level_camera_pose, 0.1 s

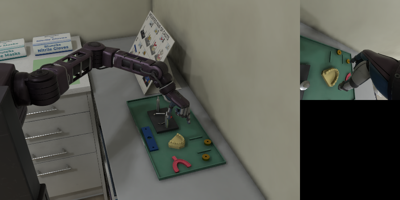R 89 783 994, -10 97 -24, 93 0 -37, 46, tips 13 -1 104, 13 78 107, 5 36 62, -8 33 55, -18 32 50. Base. Camera 903, -2 57 82, 100 3 0
R522696499490597476593500463046t500500500i500500500m500500500r500500500l500500500 B500500500

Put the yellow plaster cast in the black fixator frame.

R522705497489597476592501461046i500503498m501500500l500500501
